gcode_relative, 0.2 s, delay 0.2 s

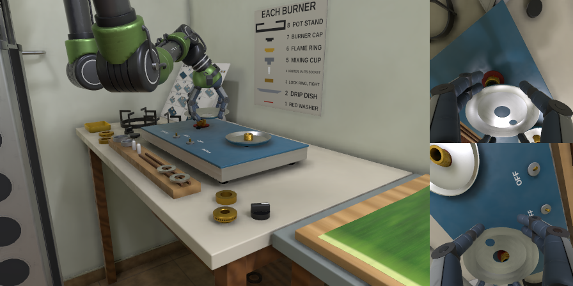R 419 139 941, -1 -2 -100, -98 20 0, 59, tips 0 -38 145, 12 34 146, -12 42 147. L 471 283 945, 1 1 -100, 88 -48 0, 62, tips 0 40 145, 12 -38 147, -12 -39 147. Base. Camera 54 -797 1131, 37 89 -27, 92 -39 -3

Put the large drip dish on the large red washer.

T1 G91 G1 X0.1 Y5.9 Z-8.9 A0.0 B0.0 C0.0 S57.6
T1 M100 (thumb) 0.0 -1.9 0.6
T1 M100 (index) 0.0 1.8 0.1
T2 G91 G1 X0.0 Y5.6 Z-9.0 A0.0 B0.0 C0.0 S47.0
